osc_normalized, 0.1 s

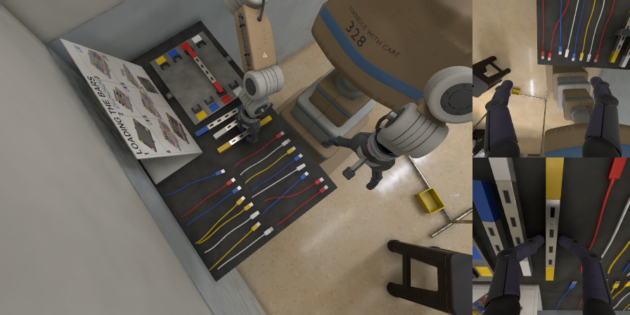R 449 -115 18, 8 -1 -100, 14 99 0, 23, tips 0 -20 146, 0 20 147. L 373 169 250, 0 0 -100, 0 -100 0, 126, tips 0 75 146, 0 -74 147. Base. Camera 675 87 860, -17 -18 -97, -75 66 0

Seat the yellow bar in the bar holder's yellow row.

[0.001, -0.002, 0.003, 0.000, 0.000, 0.000, 0.77, 0.000, 0.000, 0.000, 0.000, 0.000, 0.000, 0.000, 0.000, 0.000, 0.000, 0.000, 0.000, -1.00, 0.000, 0.000, 0.000, 0.000, 0.000, 0.000, 0.000, 0.000, 0.000]
